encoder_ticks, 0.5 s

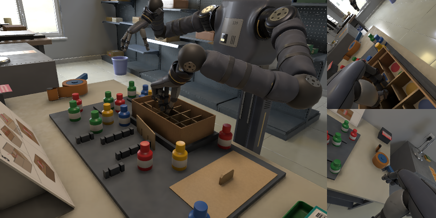R joints 55 58 -38 130 57 -98 54, 473 -246 191, 0 0 -100, 100 0 0, 96, tips 15 -12 123, 21 106 124, 4 106 125, -13 107 122, -28 104 102. L joints 45 49 -37 96 93 -79 -53, 525 222 76, 7 -5 -100, -13 99 -6, 3, tips 14 -37 124, 23 -56 125, 6 -54 125, -10 -43 56, -22 -41 51. Torso joints 632. Base. Camera 824 847 386, -38 -83 -41, -91 41 3
2679,2711,1620,3533,2700,932,2657,96,15,-12,123,21,106,124,4,106,125,-13,107,122,-28,104,102,2561,2605,1629,3135,3102,1147,1443,3,14,-37,124,23,-56,125,6,-54,125,-10,-43,56,-22,-41,51,632,0,0,2048

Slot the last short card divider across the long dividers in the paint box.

2681,2711,1621,3532,2701,930,2657,96,15,-12,123,21,106,124,4,106,125,-13,107,122,-28,104,102,2606,2635,1625,3169,3049,1184,1650,14,14,-32,124,24,-61,125,7,-62,125,-10,-42,63,-21,-39,55,631,0,0,2048
